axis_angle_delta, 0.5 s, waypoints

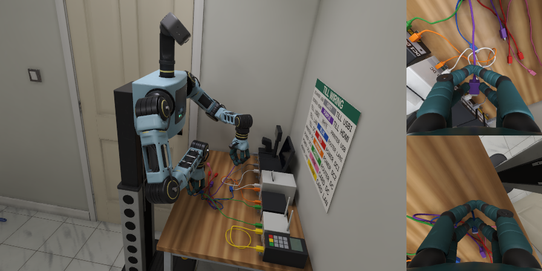R 204 -68 70, -5 -8 -100, -85 53 0, 0, tips 19 -1 131, 19 8 132, -19 5 132, -19 -5 132. L 395 112 159, 0 -1 -100, -84 54 0, 0, tips 18 3 130, 19 -6 132, -19 -15 131, -19 15 131. Base. Camera 367 -1021 798, -13 90 -41, 98 17 6

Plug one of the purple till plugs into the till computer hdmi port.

right position: 0.0 0.0 0.0; thumb: 0.0 2.9 -2.2; index: 0.0 -4.3 -3.6; middle: 0.0 -4.1 -3.7; ring: 0.0 4.1 -3.7
left position: -0.1 0.1 0.0; rotation: 0.90 -0.30 0.32 0.4; thumb: 0.0 -2.7 -1.9; index: 0.0 4.3 -3.8; middle: 0.0 4.1 -3.1; ring: 0.0 -4.3 -3.1
